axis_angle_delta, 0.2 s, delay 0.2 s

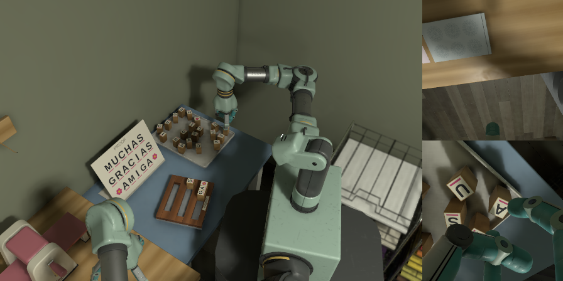R 327 -515 71, 0 1 -100, -99 15 0, 35, tips 0 27 106, 22 13 147, -21 12 146. L 411 225 248, 0 0 -100, 0 -100 0, 142, tips 0 82 147, 71 -41 147, -71 -41 147. Base. Camera 119 580 1161, 16 -66 -73, -97 -23 0

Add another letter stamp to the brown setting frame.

right position: 0.0 -0.4 -0.1; rotation: -0.19 -0.01 0.98 1.6; gripper: 3.5; thumb: 0.0 0.0 0.0; index: 0.0 0.0 0.0; middle: 0.0 0.0 0.0
left position: 0.0 0.0 0.0; rotation: -0.57 -0.82 -0.11 0.1
base: 0.0 0.0 0.0
